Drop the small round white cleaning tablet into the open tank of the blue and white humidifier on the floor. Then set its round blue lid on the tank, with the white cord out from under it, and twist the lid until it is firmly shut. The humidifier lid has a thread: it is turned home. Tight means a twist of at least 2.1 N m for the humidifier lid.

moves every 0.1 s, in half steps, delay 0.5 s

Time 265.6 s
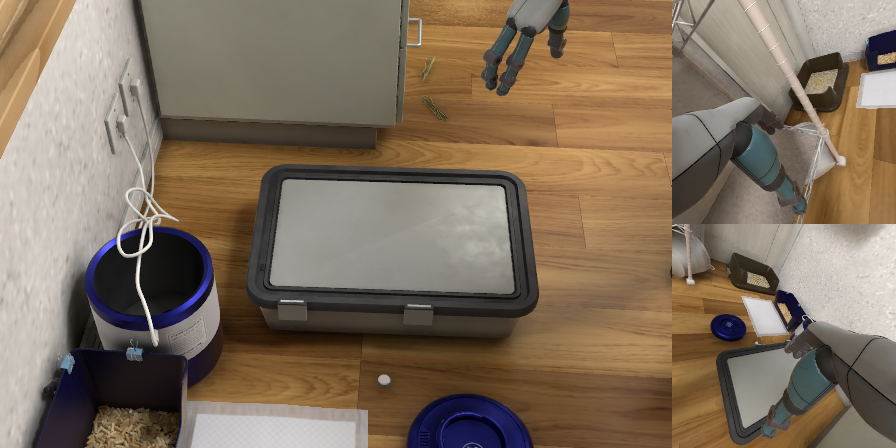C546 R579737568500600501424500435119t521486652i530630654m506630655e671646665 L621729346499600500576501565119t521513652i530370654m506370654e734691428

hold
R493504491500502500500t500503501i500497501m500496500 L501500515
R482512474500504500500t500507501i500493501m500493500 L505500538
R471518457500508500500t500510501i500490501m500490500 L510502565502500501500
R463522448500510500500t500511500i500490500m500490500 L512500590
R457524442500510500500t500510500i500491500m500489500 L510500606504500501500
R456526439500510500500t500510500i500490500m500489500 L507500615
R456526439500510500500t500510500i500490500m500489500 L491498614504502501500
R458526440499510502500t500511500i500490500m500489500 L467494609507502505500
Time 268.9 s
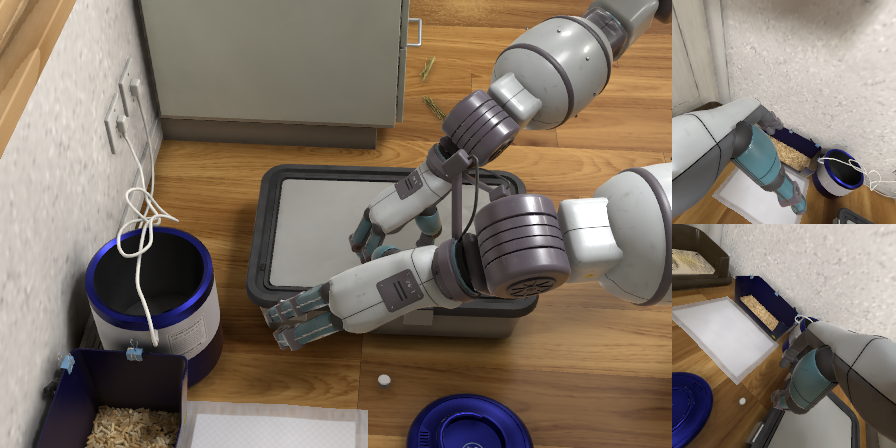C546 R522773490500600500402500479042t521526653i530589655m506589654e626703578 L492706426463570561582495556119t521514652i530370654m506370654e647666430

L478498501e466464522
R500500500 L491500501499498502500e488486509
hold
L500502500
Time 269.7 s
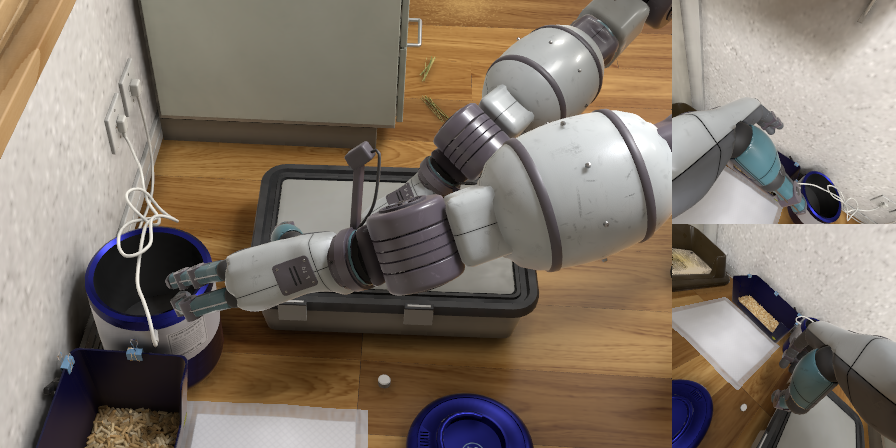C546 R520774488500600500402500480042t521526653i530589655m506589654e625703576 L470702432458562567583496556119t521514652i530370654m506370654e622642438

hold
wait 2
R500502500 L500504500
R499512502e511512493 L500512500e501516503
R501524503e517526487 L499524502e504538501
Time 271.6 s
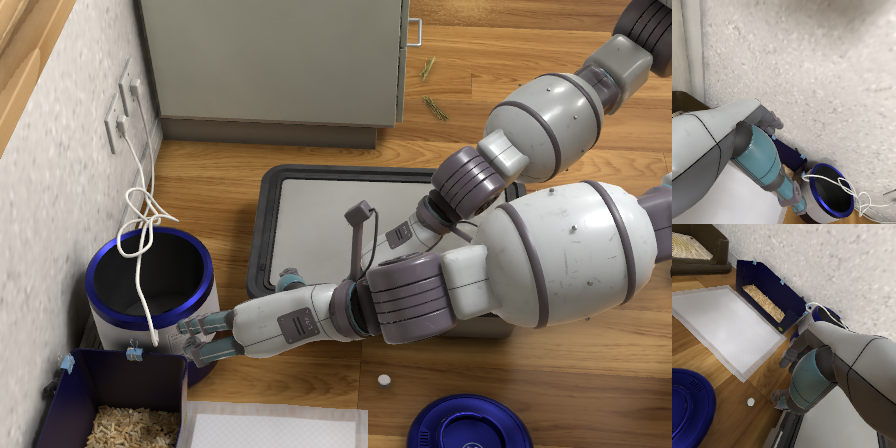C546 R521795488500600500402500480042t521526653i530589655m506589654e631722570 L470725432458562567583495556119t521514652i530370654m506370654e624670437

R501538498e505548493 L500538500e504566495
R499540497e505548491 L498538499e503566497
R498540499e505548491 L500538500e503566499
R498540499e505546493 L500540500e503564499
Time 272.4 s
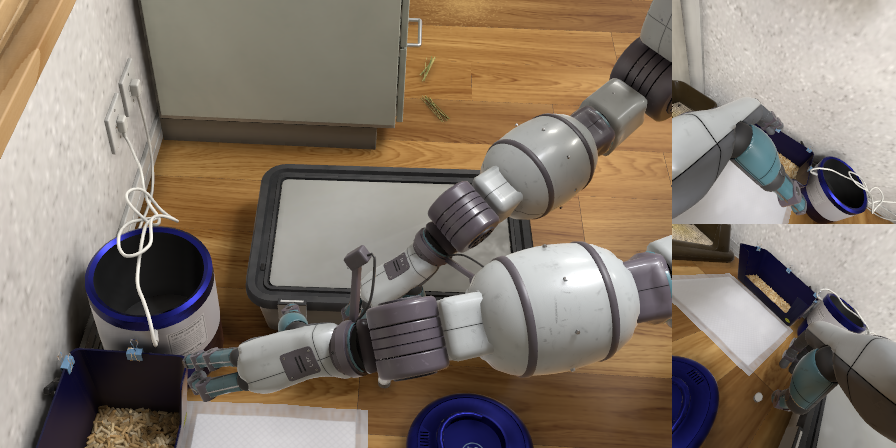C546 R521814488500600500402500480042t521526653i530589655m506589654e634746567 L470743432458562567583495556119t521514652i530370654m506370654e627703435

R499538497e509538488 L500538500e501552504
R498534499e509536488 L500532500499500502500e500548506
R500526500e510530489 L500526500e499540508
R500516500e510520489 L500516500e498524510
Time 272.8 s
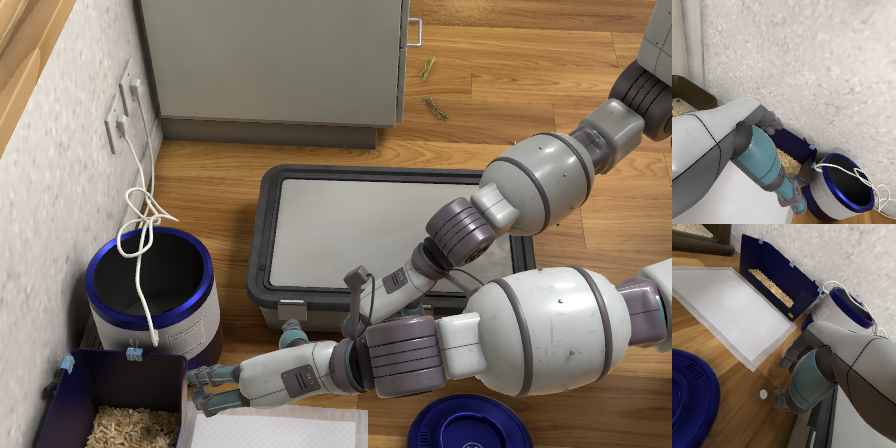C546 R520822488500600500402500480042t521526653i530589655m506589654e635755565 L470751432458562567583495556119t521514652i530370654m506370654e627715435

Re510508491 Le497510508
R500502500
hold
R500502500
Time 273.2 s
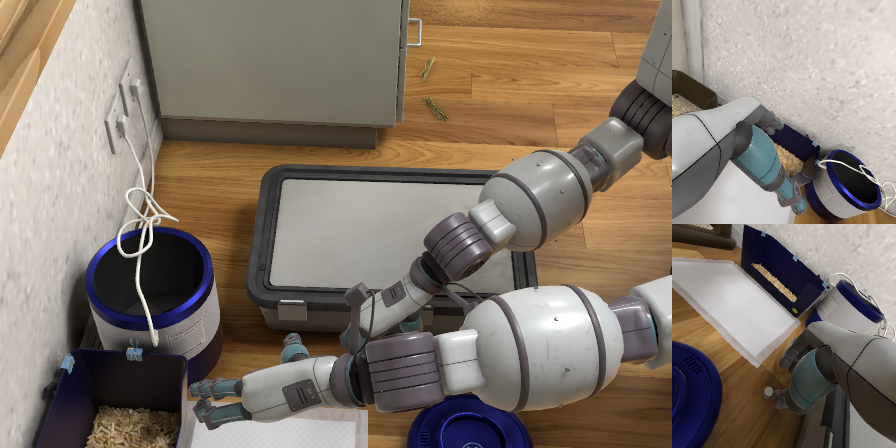C546 R520829488500600500402500480042t521526653i530589655m506589654e636761563 L470757432458561567583496556119t521514652i530370654m506370654e627723436

hold
R500506500
R500524500e485498518
R499544497e469496531
R498556499497500501500e464496534
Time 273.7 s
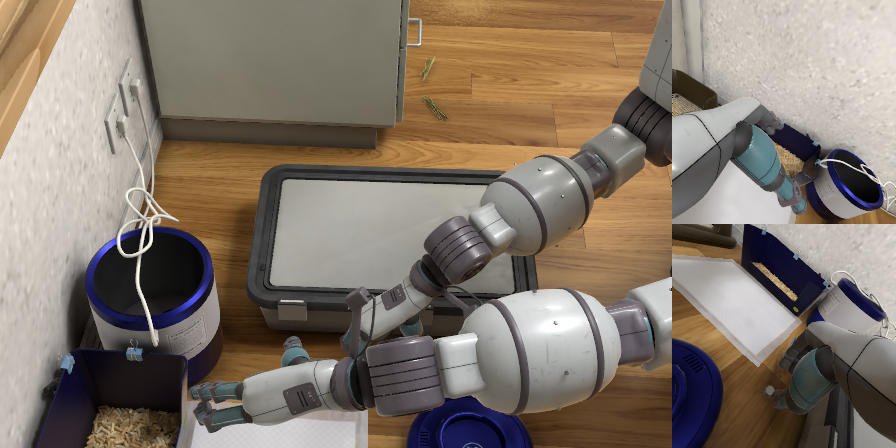C546 R520830488500600500402500480042t521526653i530589655m506589654e637763561 L470759432458561567583496556119t521514652i530370654m506370654e627726438

R500554500497500501500e466496530
R502540501e472496524
R500524500e477496517
R500516500e480496514
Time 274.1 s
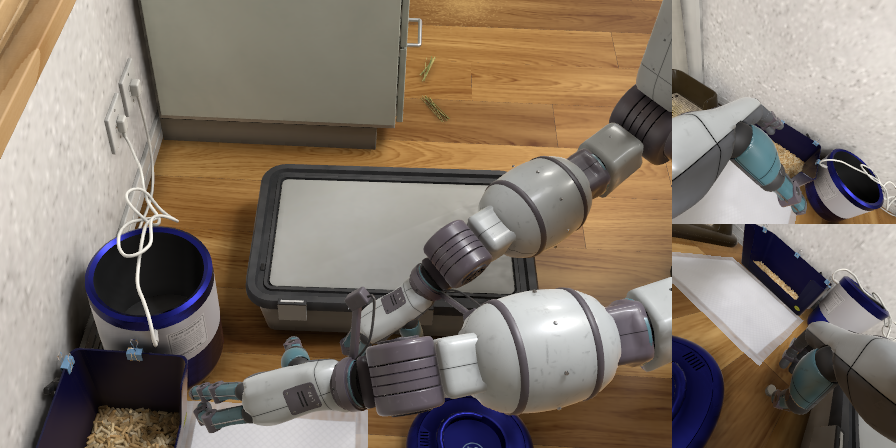C546 R520833488500600501402500480042t521526653i530589655m506589654e636763562 L470759432458561567583496556119t521514652i530370654m506370654e627726438

R500514500e480496514
R500512500e480496514
R499510502e483496513
R500506500e489498507
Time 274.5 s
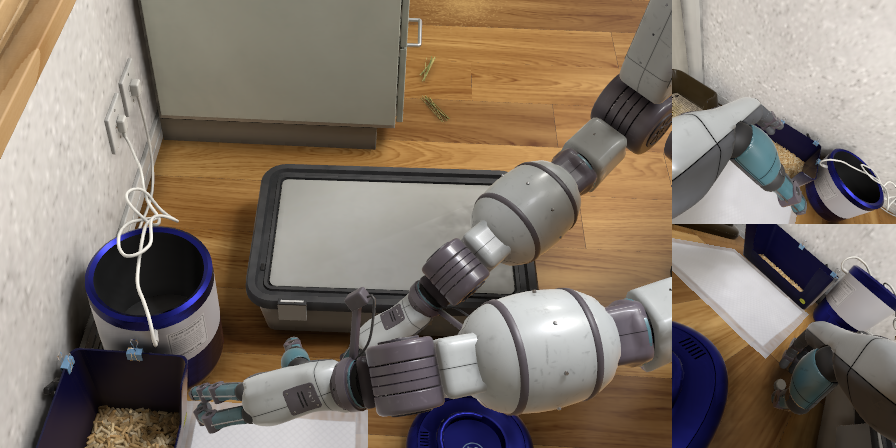C546 R520843487500600500402500480042t521526653i530589655m506589654e629762568 L470759432458561567583496556119t521514652i530370654m506370654e627726438

hold
hold
Ri500499500
Rt500504500i500496500m500496500
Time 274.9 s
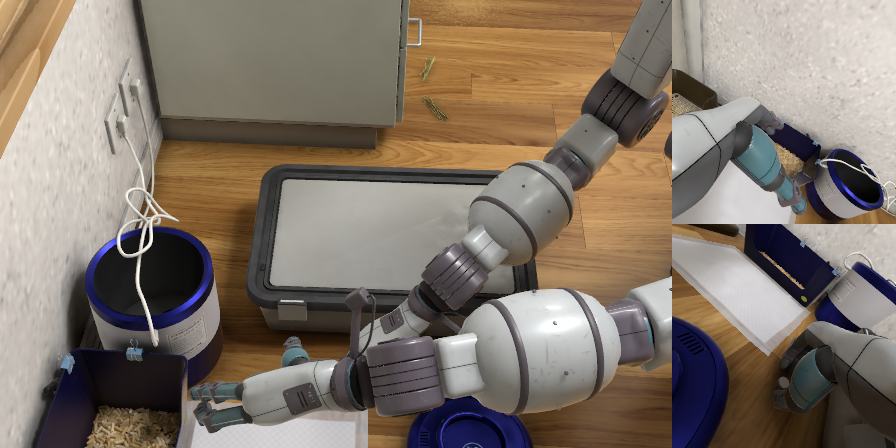C546 R520845487499600500402499480042t521526653i530589655m506589654e625762571 L470759432458561567583496556119t521514652i530370654m506370654e627726438

Rt500505500i500494500m500495500
Ri500494500m500495500
Rt500506500i500494500m500495500
Ri500494500m500495500
Rt500506500i500494500m500495500
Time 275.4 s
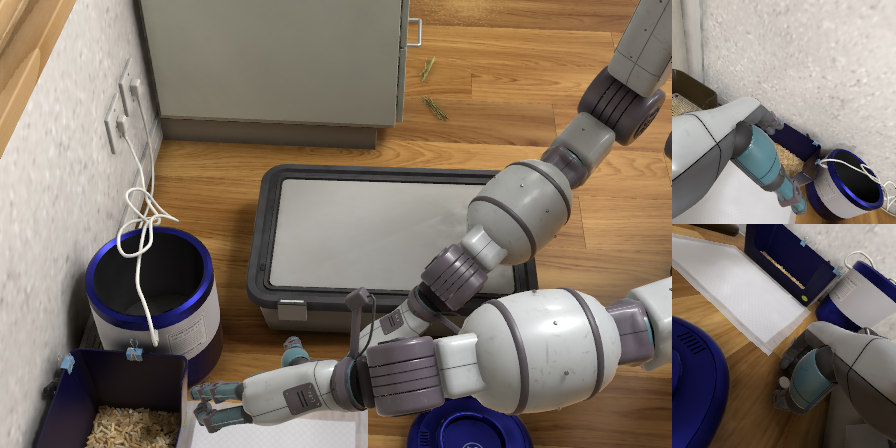C546 R520846487500600499402500480041t521526653i530588655m506588654e624761572 L470759432458561567583496556119t521514652i530370654m506370654e627726438

Rt500507500i500494500m500495500
Rt500508499i500494500m500495500
Rt500509499i500494500m500495500
Rt500509499i500494500m500495500
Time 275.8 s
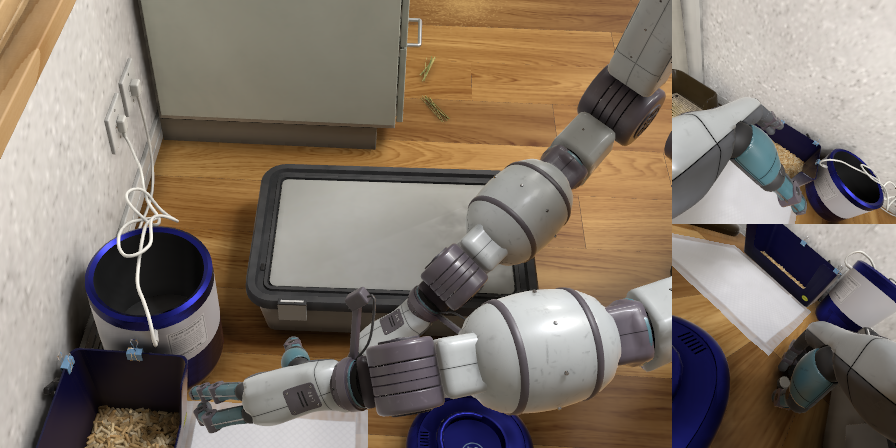C546 R520846487500600499402500480032t521528654i530580655m506581655e624761572 L470759432458561567583496556119t521514652i530370654m506370654e627726438

Ri500494500m500495500
Rt500508500i500494500m500495500
Rt501504499i500498499m500499499
Rt501511497i500495497m500498498
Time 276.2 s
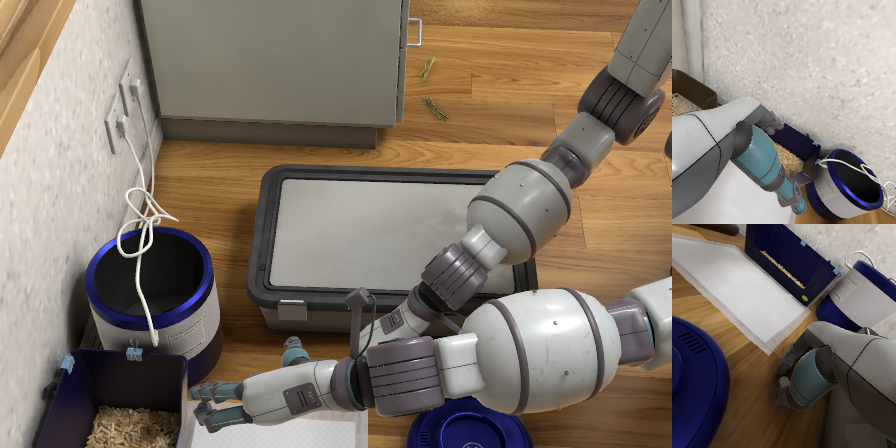C546 R520846487500600499402500480023t521532654i530573655m506576655e624761572 L470759432458561567583496556119t521514652i530370654m506370654e627726438

Rt502517495i500491496m500496498
Rt502522494i500489496m500495498
Rt502520494i499489496
Rm501493497
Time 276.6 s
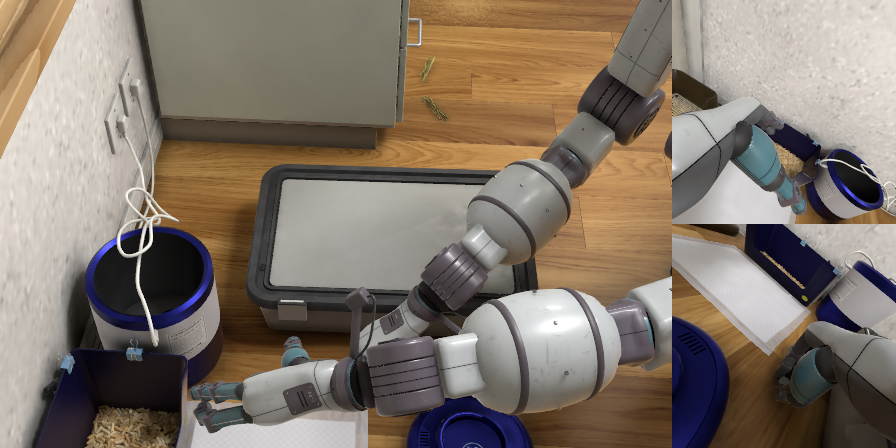C546 R520845487500600499402500480014t521535654i530568656m506571655e624761572 L470759432458561567583496556119t521514652i530370654m506370654e627726438

hold
Ri499489496
hold
R500490500
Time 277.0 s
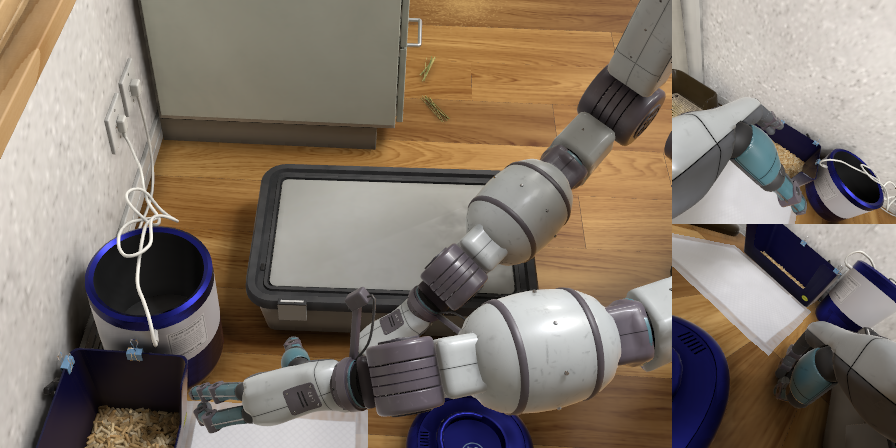C546 R520846487500600499402500480010t521538653i531566654m506572654e624761572 L470759432458561567583496556119t521514652i530370654m506370654e627726438

R500468500
R497448501t501516496i500491497
R497440503t501513497i500493497m500494498
R489434507500504500500
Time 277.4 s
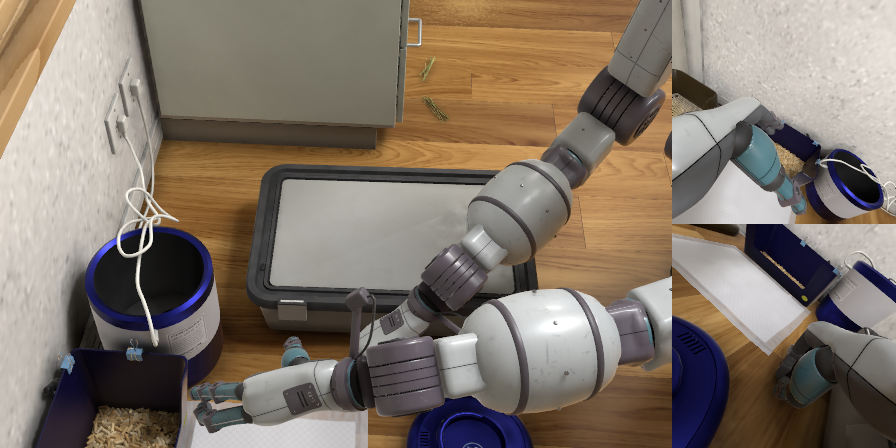C546 R520846487500600499402500480010t521538653i530566654m506572654e624761572 L470759432458561567583496556119t521514652i530370654m506370654e627726438

R478428509501508503500
R464416512501512503500t501515496i499492497m501494497e485498501
R453402517501514504500t501517495i499491497m501493497e477498498
R443396522501516504500t501519494i499489496m501492496e470498493
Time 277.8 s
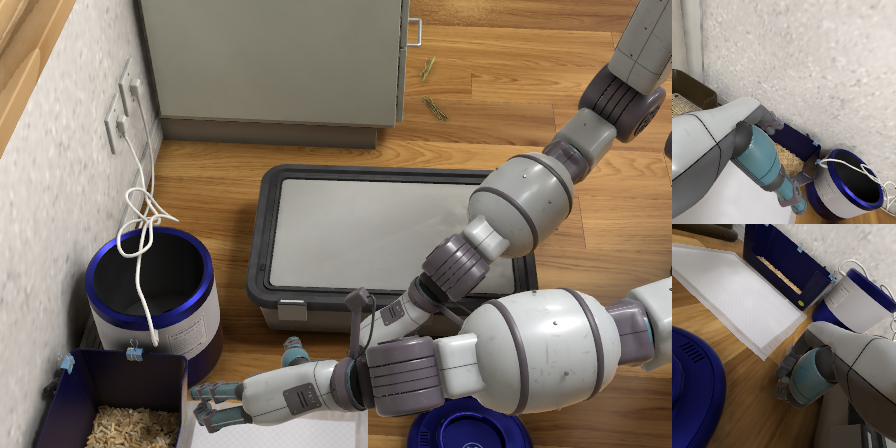C546 R520837488499600499402499480010t521538653i530566655m506572655e624761575 L470759432458561567583496556119t521514652i530370654m506370654e627726438

R437398526501518504500e464496489
R428402529501520504500
R421410531502520505500t501518495
R414418532502520507500
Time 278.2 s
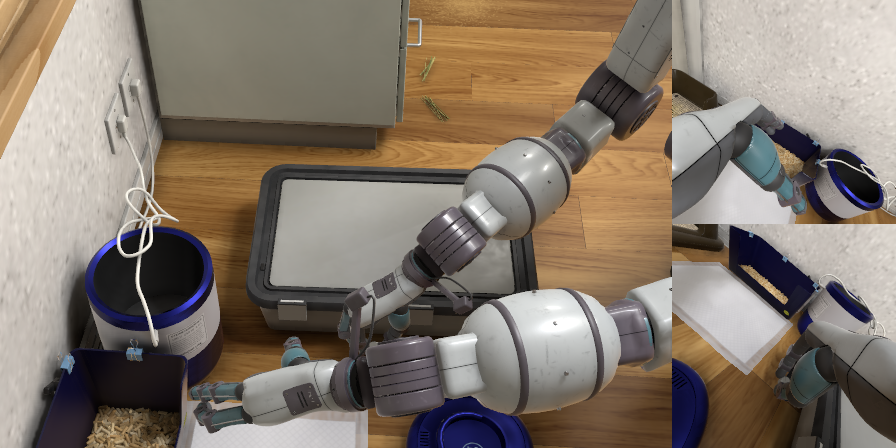C546 R514822490498600500401498487010t521538653i530566654m506572655e623761575 L470759432458561567583496556119t521514652i530370654m506370654e627726438

R409424535502522507500
R405428538500522506500t501513496i499493497m500494497e432486475
R401432538500520506500t501515496i499492497m500493497
R400440534502520507500t501513496i500493497m501494497
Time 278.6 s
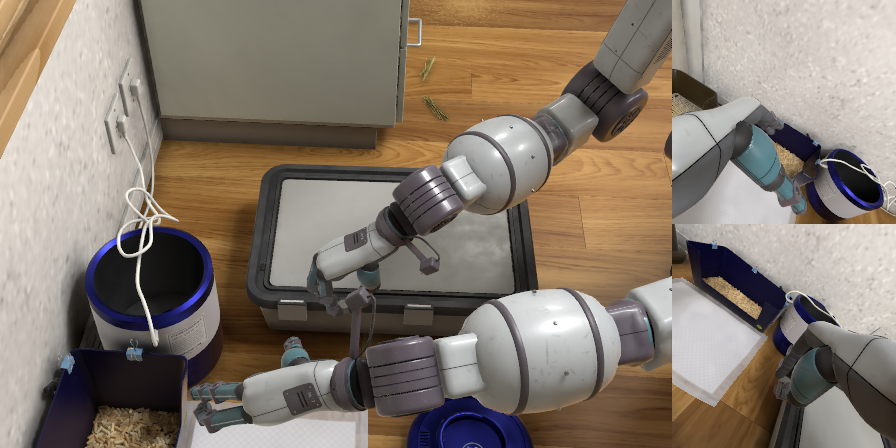C546 R500801496494600500400494500010t521539653i530566654m506572655e616760573 L470759432458561567583496556119t521514652i530370654m506370654e627726438

R401452526502520507500t501514496
R405468516501514504500t501516496i500491497m501493497
R410486512501506503500t501518495i499490497m500492497
R416500503i499490496
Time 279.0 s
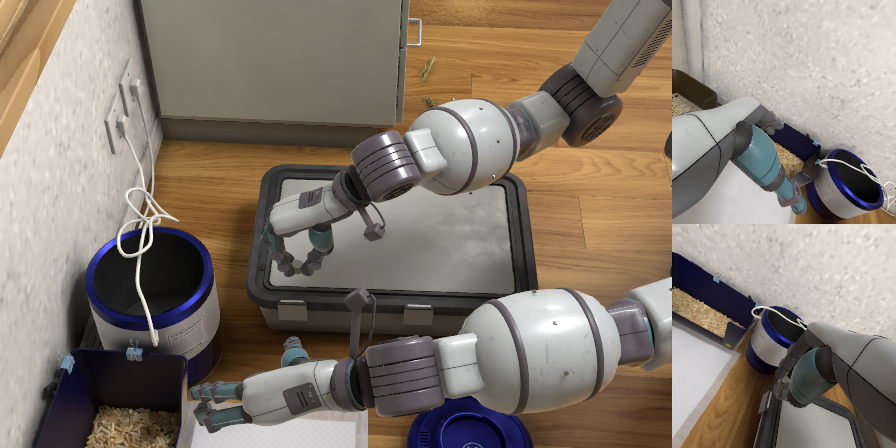C546 R478783505489599501402489517010t521538653i530566654m505571654e600757567 L470759432458561567583496556119t521514652i530370654m506370654e627726438

R416508497 L500500500
R415512493m501492496e441466476
R418516491e441464476
R426520492499500502500
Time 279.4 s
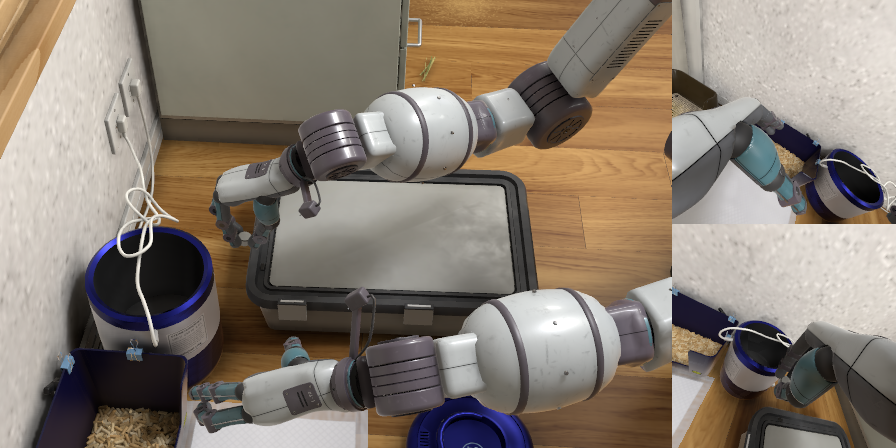C546 R460776509487599503405487527010t521538653i531566655m506572655e589753561 L470759432458561567583496556119t521514652i530370654m506370654e627726438

R439524493
R458530493
R476534496
R491528497
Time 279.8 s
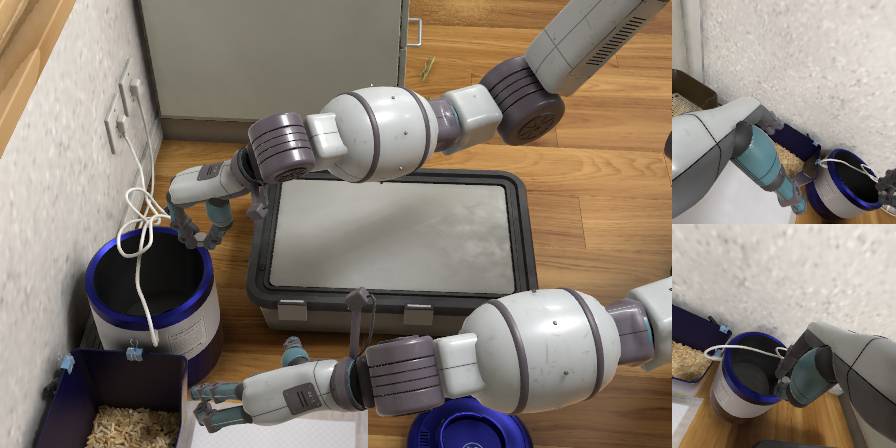C546 R442778509487599504405487527010t521539653i530565654m505572655e576747556 L470759432458561567583496556119t521514652i530370654m506370654e627726438

R497514497
Rt501513497i499494498m501493497
hold
Rt501512497
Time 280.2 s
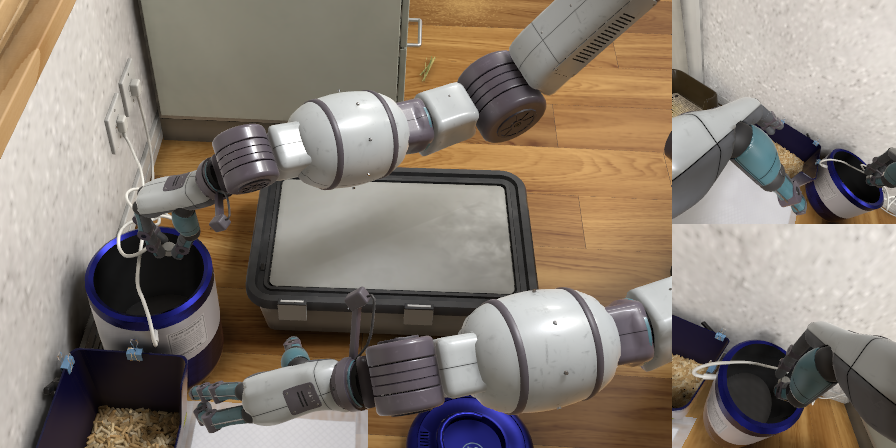C546 R430784508487599504405487527010t521539653i530565654m506572654e566740550 L470759432458561567583496556119t521514652i530370654m506370654e627726438

R500504500t500506499i500497499m500497499
R497512501t500501500i500499500m499500500
R497516503t500500499i500501500m500501500
R496518505t500500499
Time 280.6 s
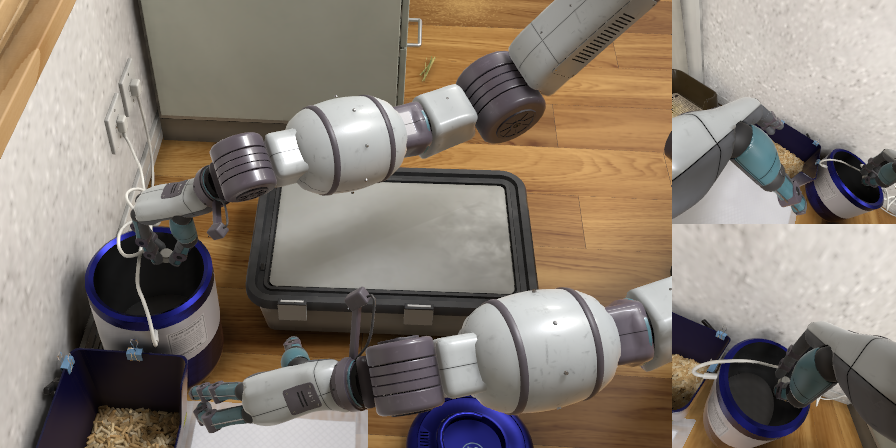C546 R430785508487599503405486527010t521538654i530566655m506572655e566740550 L470759432458561567583496556119t521514652i530370654m506370654e627726438

R496516505t500499499i500501499m500501499
R496518505t500499500i500502499m500501499
R497520503t500495500i500507500m500506500
R499524502t501493500i500515500m500510500
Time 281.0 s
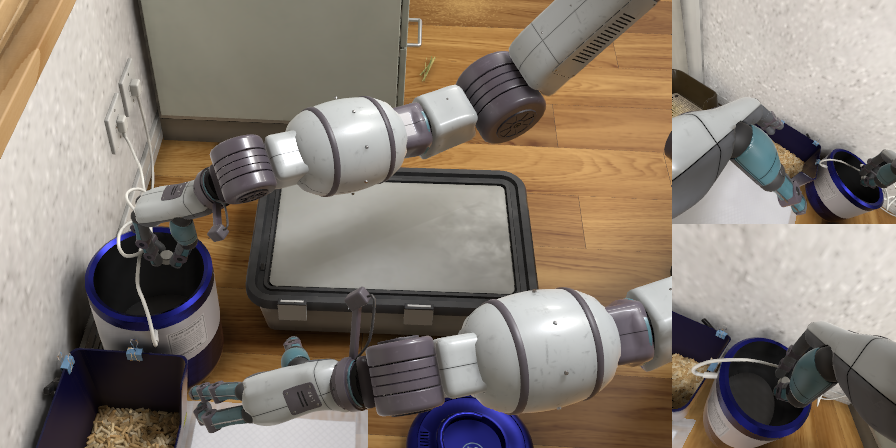C546 R430787508486599503405486527012t521537654i530567655m505573655e566740550 L470759432458561567583496556119t521514652i530370654m506370654e627726438

R503528499t501491500i500516500m500511500
R507528498t500491500i500515500m500510500
R516522497t500491500i500512501m500512500
R524510498m500511500
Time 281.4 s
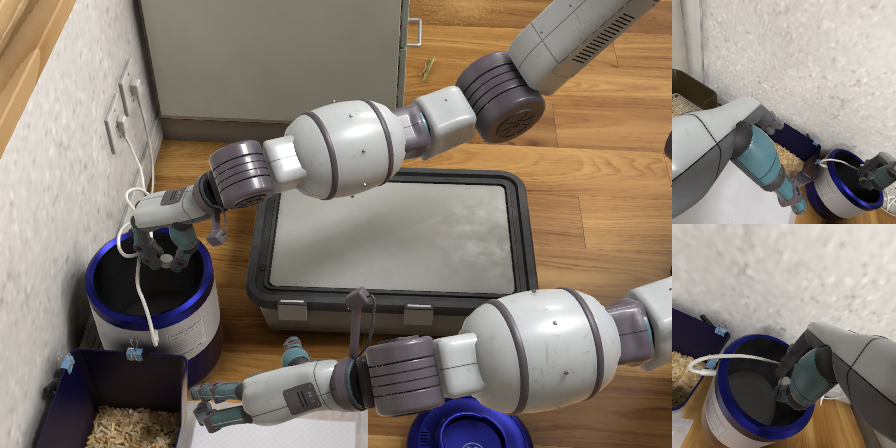C546 R429791509486599503405486527016t521535653i530568654m506574654e566740550 L470759432458561567583496556119t521514652i530370654m506370654e627726438

R531502496t500497500m500509500
R534502495t500499500
R536506494t499495501i499501500
R534506495m501500500
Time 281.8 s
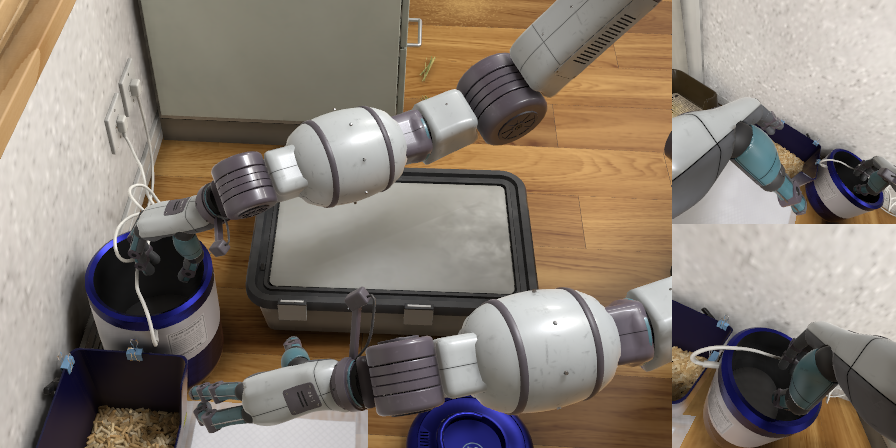C546 R431797508487599503405486527045t521524653i530589654m506589654e567741550 L470759432458561567583496556119t521514652i530370654m506370654e627726438

R534506495t499494501m501498500
R532506495t499493500m500497500
R525506496t499493500m500497500
Rt500493500m500498500
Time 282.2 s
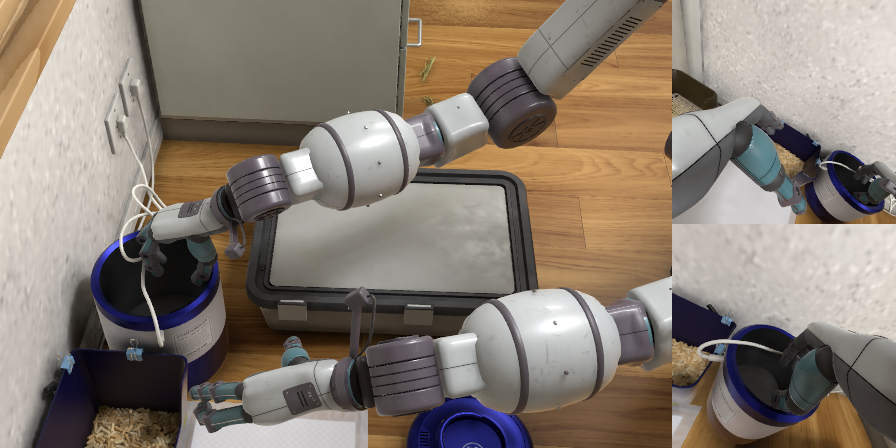C546 R436796508486599503405486527049t522526653i530592655m506598654e571744551 L470759432458561567583496556119t521514652i530370654m506370654e627726438

R505506498t500494500m500498500
R503506499t500494500
hold
hold
